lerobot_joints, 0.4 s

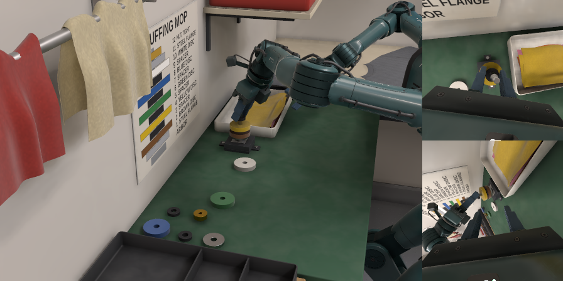R joints 104 69 -115 133 -135 21 -44, 448 -122 113, 59 66 -46, -31 -35 -89, 50. L joints 104 16 -102 84 84 -66 -130, 573 3 101, 41 -15 -90, -34 -94 0, 29. Torso joints 277. Base. Camera 229 1330 700, 28 -85 -44, -95 -30 -1
{"right_j1.pos": 104.2, "right_j2.pos": 69.2, "right_j3.pos": -115.4, "right_j4.pos": 133.1, "right_j5.pos": -135.1, "right_j6.pos": 20.9, "right_j7.pos": -44.4, "right_grip.pos": 46, "left_j1.pos": 103.6, "left_j2.pos": 16.3, "left_j3.pos": -102.2, "left_j4.pos": 83.7, "left_j5.pos": 84.3, "left_j6.pos": -66.0, "left_j7.pos": -129.6, "left_grip.pos": 26, "t1.pos": 276.5, "forward.pos": 0.0, "left.pos": 0.0, "turn_left.pos": 0.0}

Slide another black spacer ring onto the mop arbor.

{"right_j1.pos": 104.7, "right_j2.pos": 69.2, "right_j3.pos": -115.5, "right_j4.pos": 133.1, "right_j5.pos": -134.5, "right_j6.pos": 20.9, "right_j7.pos": -44.7, "right_grip.pos": 46, "left_j1.pos": 103.6, "left_j2.pos": 16.1, "left_j3.pos": -104.1, "left_j4.pos": 83.9, "left_j5.pos": 84.3, "left_j6.pos": -64.1, "left_j7.pos": -129.0, "left_grip.pos": 24, "t1.pos": 274.6, "forward.pos": -0.1, "left.pos": -0.2, "turn_left.pos": 0.0}
